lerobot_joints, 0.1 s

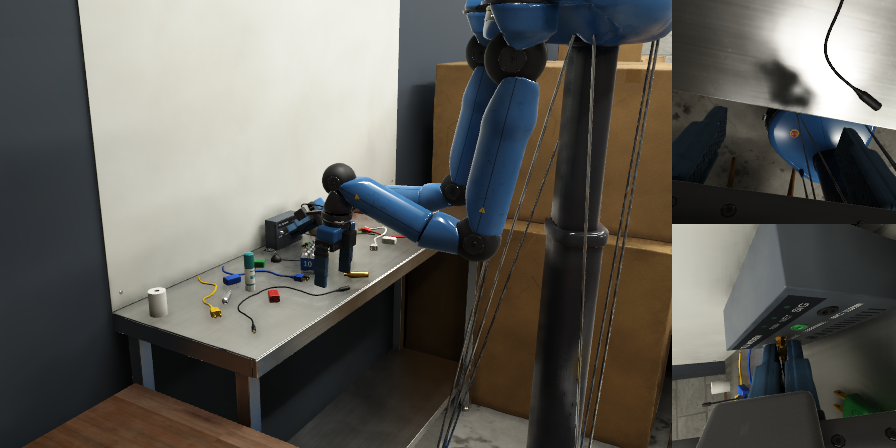R joints 25 4 82 61 -49 -5, 608 -301 52, 85 33 -42, -22 -49 -84, 8. L joints -15 2 113 1 -110 170, 438 119 81, 7 -3 -100, -42 -91 0, 94. Torso joints 802. Base. Camera 278 1482 606, 11 -95 -28, -99 -11 0
{"right_j1.pos": 24.9, "right_j2.pos": 3.7, "right_j3.pos": 82.0, "right_j4.pos": 60.6, "right_j5.pos": -48.7, "right_j6.pos": -5.2, "right_grip.pos": 9, "left_j1.pos": -14.5, "left_j2.pos": 2.0, "left_j3.pos": 112.7, "left_j4.pos": 0.8, "left_j5.pos": -110.4, "left_j6.pos": 169.9, "left_grip.pos": 100, "t1.pos": 802.1, "forward.pos": 0.0, "left.pos": 0.0, "turn_left.pos": 0.0}

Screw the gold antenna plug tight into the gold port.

{"right_j1.pos": 24.8, "right_j2.pos": 3.6, "right_j3.pos": 82.1, "right_j4.pos": 59.9, "right_j5.pos": -48.5, "right_j6.pos": -4.4, "right_grip.pos": 24, "left_j1.pos": -14.6, "left_j2.pos": 2.0, "left_j3.pos": 112.7, "left_j4.pos": 0.8, "left_j5.pos": -110.5, "left_j6.pos": 169.9, "left_grip.pos": 100, "t1.pos": 802.1, "forward.pos": 0.0, "left.pos": 0.1, "turn_left.pos": 0.0}
